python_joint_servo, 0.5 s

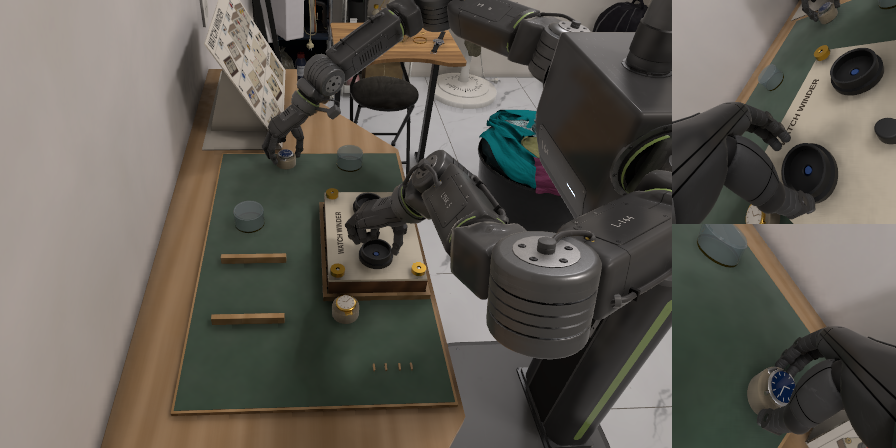R joints 97 59 -120 89 83 -29 17, 590 -317 853, 0 0 -100, 94 33 0, 41, tips 13 12 105, 20 66 106, 5 64 105, -8 33 55, -18 33 50. L joints 99 38 -110 130 48 -61 78, 427 36 913, 0 0 -100, -87 49 0, 55, tips 12 -4 105, 20 -72 105, 5 -71 105, -8 -35 48, -18 -35 43. Torso joints 684. Base. Camera 552 685 1539, -6 -74 -67, -100 6 3
right.servo_j([1.688, 1.029, -2.102, 1.552, 1.446, -0.505, 0.293])
right.gripper.move(0.041)
right.move_thumb(0.013, 0.012, 0.105)
right.move_index(0.020, 0.066, 0.106)
right.move_middle(0.005, 0.064, 0.105)
right.move_ring(-0.008, 0.033, 0.055)
right.move_little(-0.018, 0.033, 0.050)
left.servo_j([1.721, 0.656, -1.926, 2.277, 0.833, -1.066, 1.354])
left.gripper.move(0.055)
left.move_thumb(0.012, -0.004, 0.105)
left.move_index(0.020, -0.072, 0.105)
left.move_middle(0.005, -0.071, 0.105)
left.move_ring(-0.008, -0.035, 0.048)
left.move_little(-0.018, -0.035, 0.043)
torso.move(0.684)
base.move(0.000, 0.000, 0.000)

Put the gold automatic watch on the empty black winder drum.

right.servo_j([1.708, 1.020, -2.135, 1.549, 1.459, -0.489, 0.294])
right.gripper.move(0.024)
right.move_thumb(0.013, 0.019, 0.104)
right.move_index(0.020, 0.062, 0.105)
right.move_middle(0.005, 0.061, 0.105)
right.move_ring(-0.008, 0.034, 0.054)
right.move_little(-0.018, 0.033, 0.049)
left.servo_j([1.741, 0.833, -1.964, 2.190, 0.853, -1.056, 1.352])
left.gripper.move(0.060)
left.move_thumb(0.012, -0.003, 0.105)
left.move_index(0.020, -0.074, 0.105)
left.move_middle(0.005, -0.075, 0.105)
left.move_ring(-0.008, -0.033, 0.053)
left.move_little(-0.017, -0.032, 0.049)
